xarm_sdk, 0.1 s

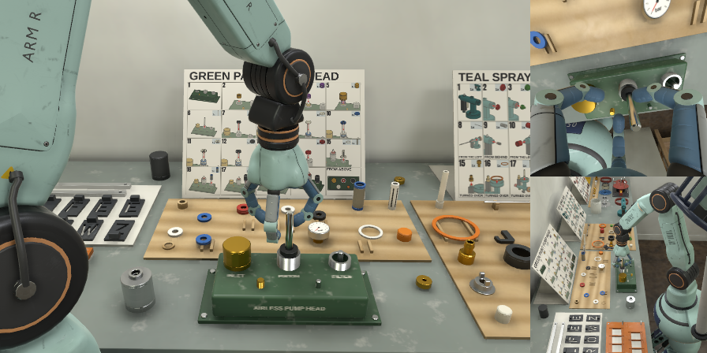R 264 -249 105, 0 -1 -100, -63 -77 1, 42, tips 0 -30 132, 25 14 132, -25 15 133. Base. Camera -334 -246 501, 89 3 -45, 3 -100 0
arm.set_servo_cartesian([264.0, -249.1, 105.1, 179.7, -0.5, -39.3])
arm.set_gripper_position(254)
arm.move_thumb(0.0, -29.7, 132.3)
arm.move_index(25.1, 14.5, 132.5)
arm.move_middle(-25.1, 14.6, 132.8)
base.move(0.0, 0.0, 0.0)

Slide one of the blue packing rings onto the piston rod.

arm.set_servo_cartesian([295.2, -207.9, 105.1, 179.7, -0.4, -39.3])
arm.set_gripper_position(265)
arm.move_thumb(0.0, -29.8, 132.3)
arm.move_index(25.8, 15.2, 132.4)
arm.move_middle(-26.1, 15.4, 132.8)
base.move(0.1, 0.1, 0.0)
